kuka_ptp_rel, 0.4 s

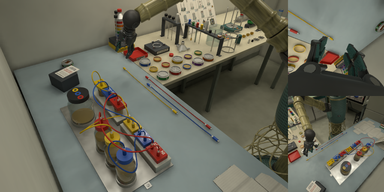R joints 134 34 25 78 107 66 -27, 903 -498 169, 18 -40 -90, 75 -53 39, 60. Torso joints 522. Camera 929 621 737, -10 -77 -63, -99 12 1

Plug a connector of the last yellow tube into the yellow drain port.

PTP_REL {A1 -4.18, A2 5.42, A3 6.50, A4 -5.89, A5 6.03, A6 4.56, A7 -31.88}
